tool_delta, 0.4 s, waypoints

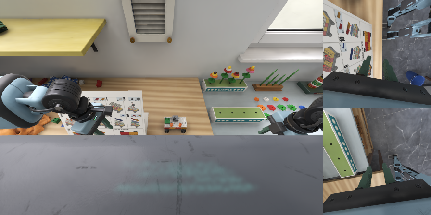R 438 451 145, -1 100 0, 1 0 -100, 30. L -229 431 161, 16 98 -10, -24 -6 -97, 35. Base. Head 0 57. Camera 623, 0 84 55, 100 0 0

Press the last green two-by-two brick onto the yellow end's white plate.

R500500500 L356529475498500507500 B500500500 E500499
